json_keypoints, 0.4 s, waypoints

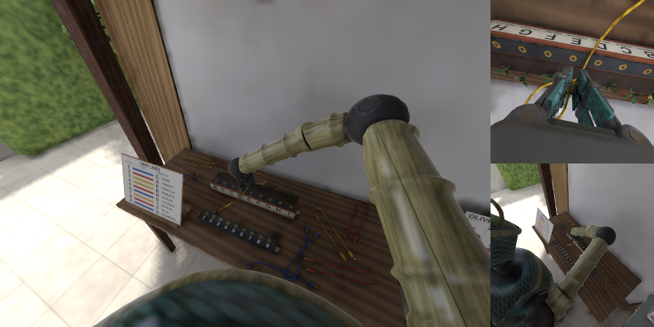R 692 247 165, 43 -7 -90, 16 99 0, 12. Base. Head 23 42. Camera 128 33 859, 69 29 -67, 39 -92 0
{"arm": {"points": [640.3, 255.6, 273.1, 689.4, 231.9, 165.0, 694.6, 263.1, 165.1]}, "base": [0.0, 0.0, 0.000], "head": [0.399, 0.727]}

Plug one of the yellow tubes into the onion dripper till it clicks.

{"arm": {"points": [638.3, 254.2, 264.9, 690.4, 237.3, 157.7, 693.4, 257.1, 157.9]}, "base": [0.2, 0.0, 0.000]}
